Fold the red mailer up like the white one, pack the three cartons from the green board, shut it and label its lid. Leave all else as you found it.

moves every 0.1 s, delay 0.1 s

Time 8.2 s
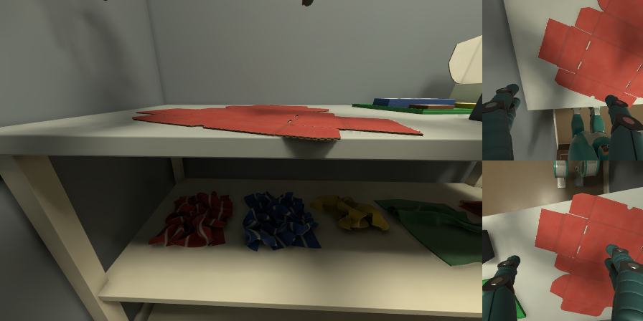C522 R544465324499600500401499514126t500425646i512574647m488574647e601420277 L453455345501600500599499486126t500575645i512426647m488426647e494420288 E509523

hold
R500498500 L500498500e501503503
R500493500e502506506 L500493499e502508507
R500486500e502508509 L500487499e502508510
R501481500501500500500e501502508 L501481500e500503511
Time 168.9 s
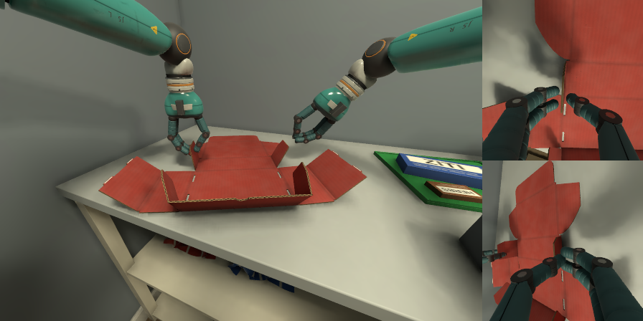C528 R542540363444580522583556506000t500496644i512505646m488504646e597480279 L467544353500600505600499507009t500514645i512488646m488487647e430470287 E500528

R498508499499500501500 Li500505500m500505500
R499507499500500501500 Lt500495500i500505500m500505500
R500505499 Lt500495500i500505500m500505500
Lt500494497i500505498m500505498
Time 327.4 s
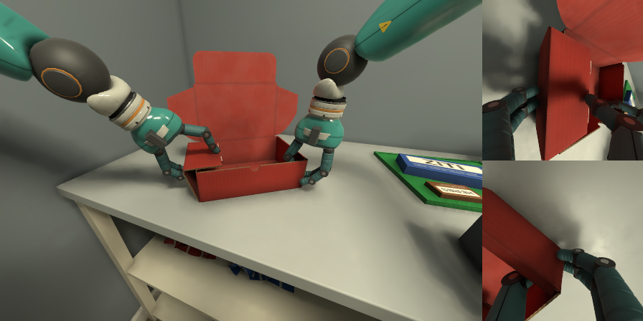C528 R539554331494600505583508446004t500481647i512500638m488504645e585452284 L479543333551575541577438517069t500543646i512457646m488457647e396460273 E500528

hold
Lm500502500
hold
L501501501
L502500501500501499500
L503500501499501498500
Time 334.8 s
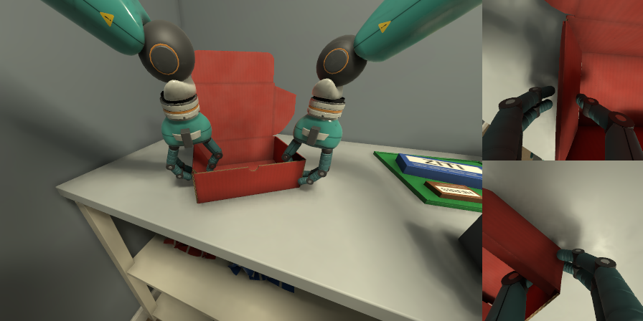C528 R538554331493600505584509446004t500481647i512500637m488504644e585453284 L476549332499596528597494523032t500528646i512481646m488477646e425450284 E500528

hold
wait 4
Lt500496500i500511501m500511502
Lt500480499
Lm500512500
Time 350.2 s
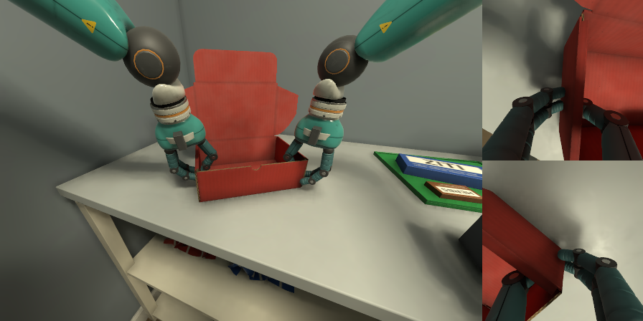C528 R538554331493600505584509446004t500482647i512501638m488505645e585453283 L475551331508596527596485524003t500517643i512497643m488496644e419452283 E500528

L501499501499500493500
L501499501500501493500
L501500500500501494500
L501500500500500495500t500476487i500517491
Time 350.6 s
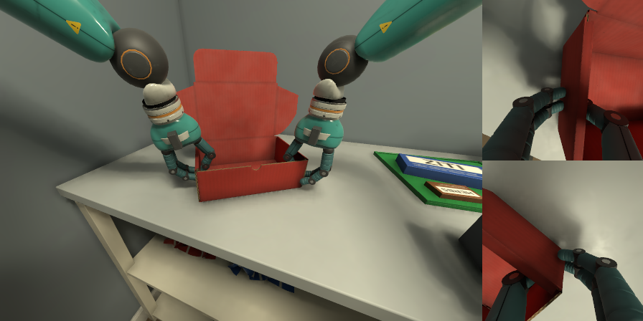C528 R538554331493600506584509446004t500482647i512501638m488505645e585453283 L475551332516595527595477523003t500518643i512498643m488496644e414453281 E500528

hold
hold
L501501500500500496500
L500502500500500493500
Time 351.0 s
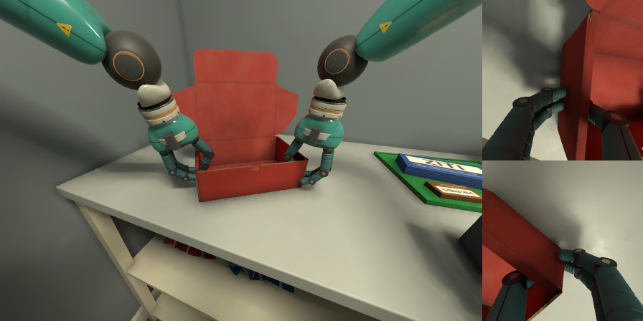C528 R538554331493600506584509446004t500482647i512501638m488505645e585453283 L475551332519594527594475523003t500518643i512498643m488496644e412454281 E500528

L500503500500500492500
L500502500500500493500
L500502500500500493500t500474486i500516492m500520489
L499503499500500492500
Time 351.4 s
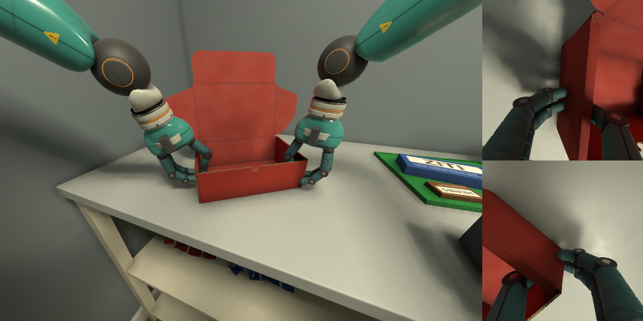C528 R538554331493600505584509446005t500482647i512501638m488505645e585453283 L474552331528592527591466523004t500519644i512498643m488496644e408456279 E500528

L499504499500500492500
L499505499500500492500t500473485i500514493
hold
Lm500519490
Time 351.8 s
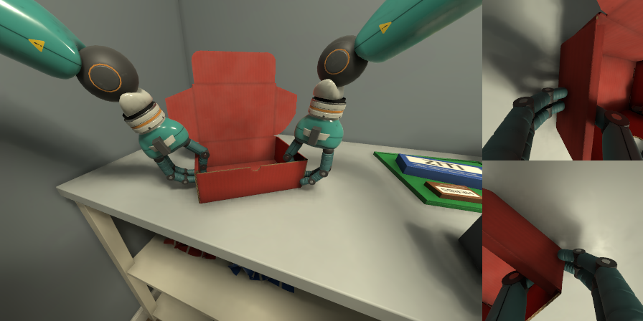C528 R538554331493600506584509446005t500482647i512501637m488505645e585453284 L474552332536589527588458522006t500521644i512499642m488497644e404459278 E500528

hold
L500504499499499497500
Lt500471484i500512494m500518491
hold
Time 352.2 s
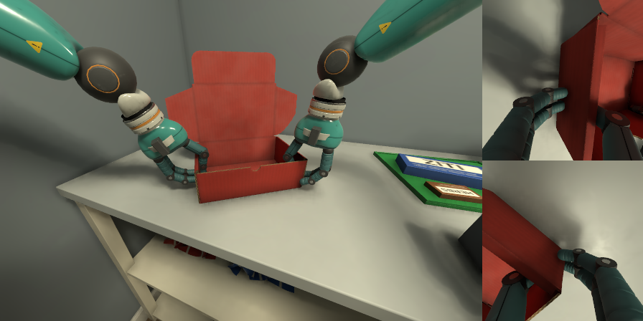C528 R538554331493600506584509446005t500482647i512501637m488505645e585453284 L474552332535590527588458522006t500521644i512499642m488497644e404459278 E500528

Lt500473486i500510496m500516492
L500506499t500478489i500506498m500512495
L499508499t500482492i500503500m500510497
L498510499499499498500t500484493i500501501m500508498
L498512499t500486494i500500502m500506499
L497514499t500487494i500499501
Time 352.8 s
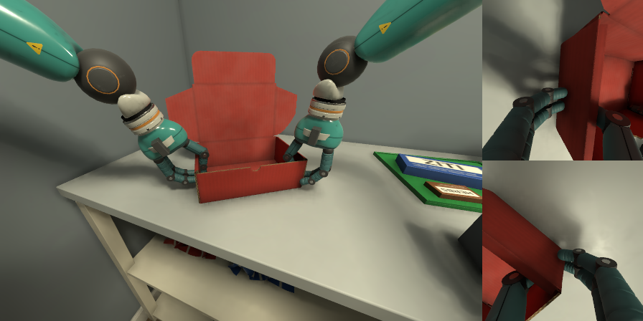C528 R538554331493600506584509446005t500482647i512501637m488505645e585453284 L474552332536589527588458522007t500521644i512498643m488496644e404459278 E500528

L497515499499500500500t500488496m500506499
Lt500490497i500504498m500507497
Lt500491498
Li500503498
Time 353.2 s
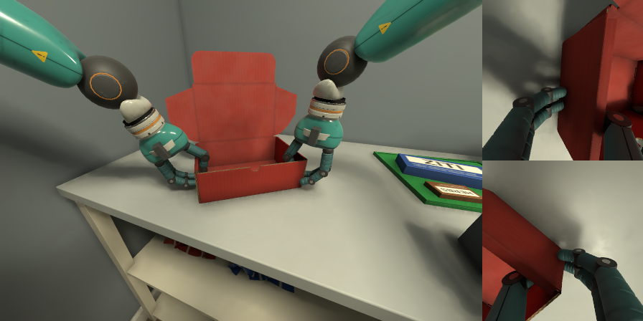C528 R538554331493600506584509446005t500482647i512501637m488505645e585453284 L474554332536589527588458522007t500521644i512498644m488496645e404461278 E500528

L497508499i500502499m500505498
Li500501500
L497508499498499501500m500504499
L496509499496499502500
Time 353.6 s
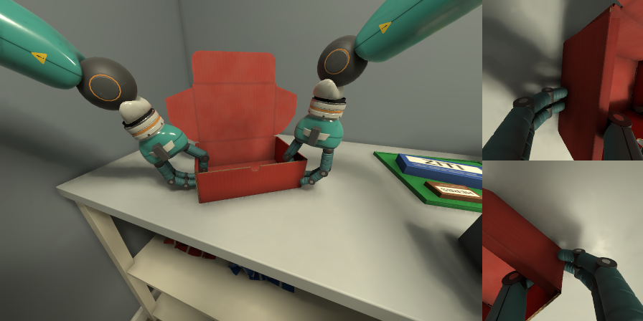C528 R538554331493600506584509446005t500482647i512501637m488505645e585453284 L474555332536589526588458523007t500522644i512499643m488497644e404461278 E500528

L496510499495499502500
L496511499495499502500
L495511498496500502500
L495512498496500502500
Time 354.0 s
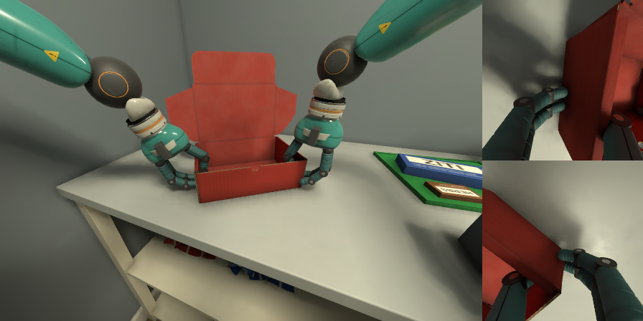C528 R538554331493600506584509446005t500482647i512501637m488505645e585453284 L474555331535591522588460525007t500522644i512499643m488497644e405462279 E500528

hold
hold
L495512498497499501500
L495513498497499500500i500499501m500502500
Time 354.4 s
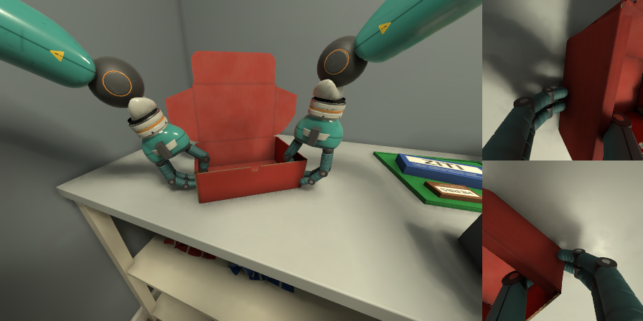C528 R538554331493600506584509446005t500482647i512501637m488505645e585453284 L474556331534592520589461525007t500522644i512499643m488497644e405463279 E500528

L495514498497500499500t500491498i500501500m500504499
L495515499497500499500
L494516498497499499500
L494517498497499499500
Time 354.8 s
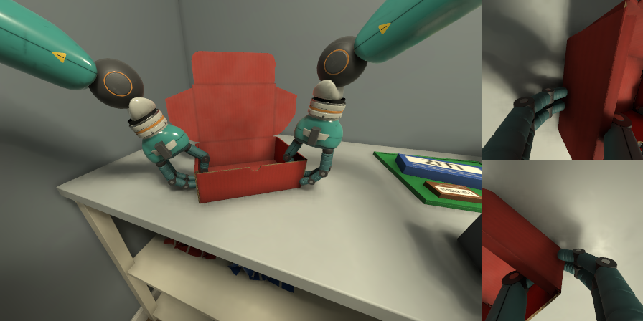C528 R538554331493600506584509446005t500481647i512501637m488505645e585453284 L474556332537591519588459526007t500522644i512499643m488497644e405464279 E500528

hold
hold
L494517498t500487496i500504498m500507497
Lt500477491i500511494m500515493
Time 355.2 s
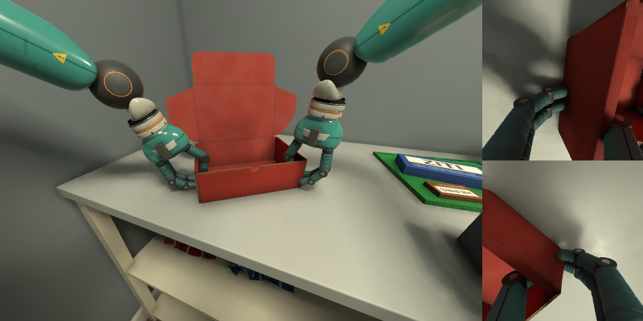C528 R538554331493600506584509446005t500481647i512501637m488505645e585453284 L474556332537591519588459526007t500522644i512499643m488497644e405464279 E500528

L494518498t500471486i500516490m500520489
Lt500471486
hold
L494517498497499499500
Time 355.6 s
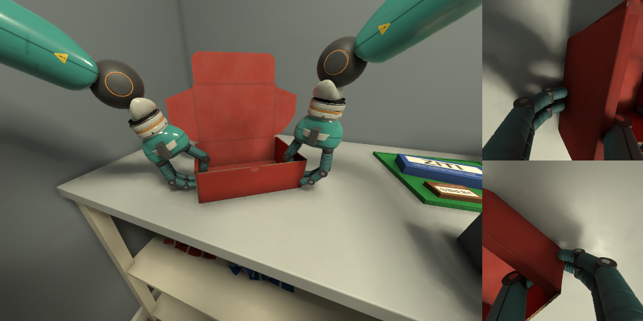C528 R538554331493600506584509446005t500481647i512501637m488505645e585453284 L474556332536591519588460526006t500521643i512499643m488497644e405464279 E500528

hold
hold
L495514498497499500500t500478491i500512494m500515493
L496510499497499502500t500492498i500504498m500505498
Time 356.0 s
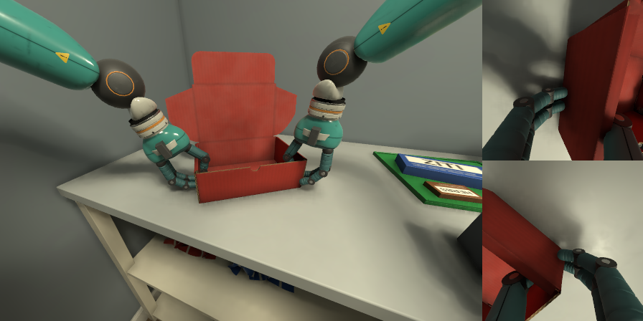C528 R538554331493600506584509446005t500481647i512501637m488505645e585453284 L474556332535592518588461526006t500521643i512499643m488497644e406464279 E500528

L497507499497499502500t500501500i500499500m500499500e505498503
L498504499497499502500t500502500i500497500m500497500e505496503
L499500500498499503500t500503500i500496501m500496501e505497502
L500497500498500504500t500503500i500495501m500495501
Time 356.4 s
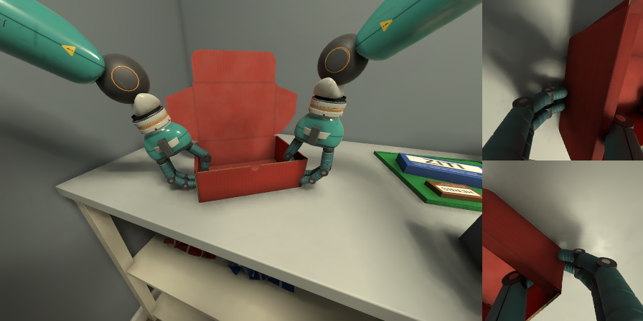C528 R538553331493600505584509446005t500482647i512501638m488505645e585452284 L474555331531594516590466528011t500525644i512497643m488495644e408461280 E500528

L500496500t500508501i500482503m500483502
Lt500510501i500481503m500483502
L499500500t500509502i500483503m500485502
L499500500t500507501
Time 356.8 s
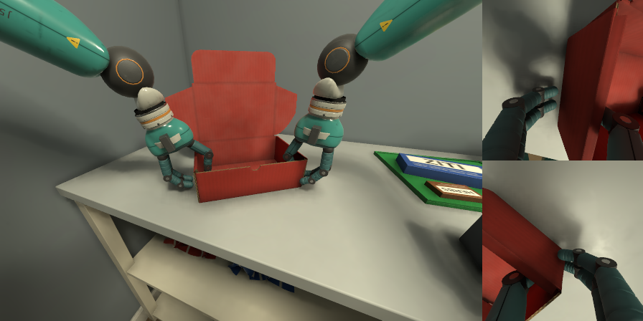C528 R538553331493600506584509446005t500482647i512501638m488506645e585452284 L474554331529595515591468528039t500536645i512480646m488479646e409460280 E500528

Li500495501m500496501
Lt500501500
Lt500499500
Lt500497500m500499500
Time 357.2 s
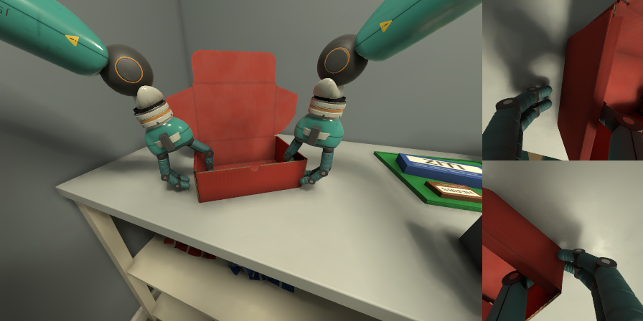C528 R538553331493600506584509446005t500482647i512501638m488506645e585452284 L474553331529595515591468528047t500540646i512476647m488476647e409460280 E500528

hold
Lt500496500
Lt500495500
L499503499
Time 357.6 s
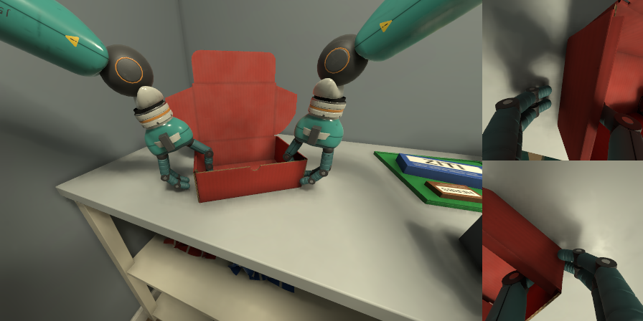C528 R538553331493600506584509446005t500482647i512501638m488506645e585452284 L474554331529595515591468528045t500537646i512476647m488475647e409460280 E500528

Lt500495500
hold
L500502500t500497499
Lt500497499
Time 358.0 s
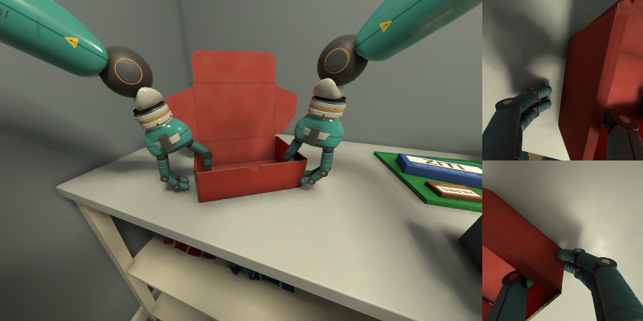C528 R538553331493600506584509446005t500482647i512501638m488506645e585452284 L474554331529595515591468528042t500534646i512475647m488475647e409460280 E500528

hold
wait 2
Lt500499500
Li500502500m500502500
L500500500500500501500i500506500m500505500
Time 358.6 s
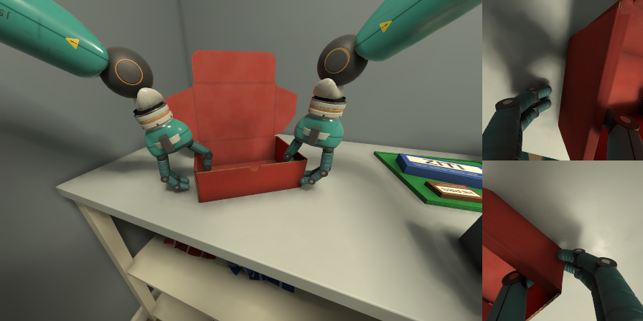C528 R538553331493600505584509446005t500482647i512501638m488506645e585452284 L474554331529595515591468528041t500534645i512476647m488475647e409461280 E500528

L499499501500502502500t500499500
L499497502501503502500t500499500i500506500m500505500
L499497502501503502500t500499500i500506500m500505500
L499497502501502502500t500499500i500506500m500505500
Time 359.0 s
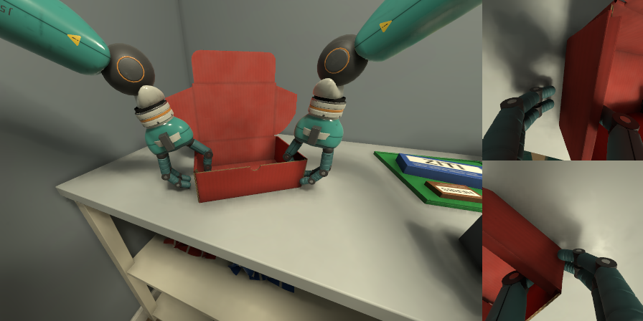C528 R538553331493600505584509446005t500482647i512501638m488506645e585452284 L473553331527595515592470524035t500534646i512482647m488481647e409459281 E500528

L499497502500502502500t500499500i500506500m500505500
L499497501500502502500i500506500m500506500
Lt500499500i500506500m500506500
L500500500500500499500i500506500m500506500
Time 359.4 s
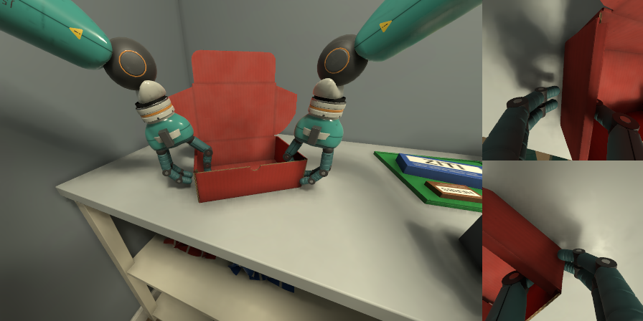C528 R538553331493600505584509446005t500482647i512501638m488506645e585452284 L473552332525596515594472522029t500535646i512489647m488487647e410459281 E500528

L500500500i500506500m500506500
L499500500i500505500m500506500
L499499501m500506500
L499500501501500498500t500493499i500504498m500504498
